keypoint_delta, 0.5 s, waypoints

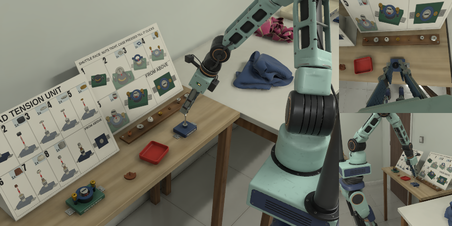R 60 923 1281, -36 92 17, 44 1 90, 20. Base. Camera 1035, 0 60 80, 100 0 0

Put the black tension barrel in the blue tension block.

R499506500509499517491499482 B500500500
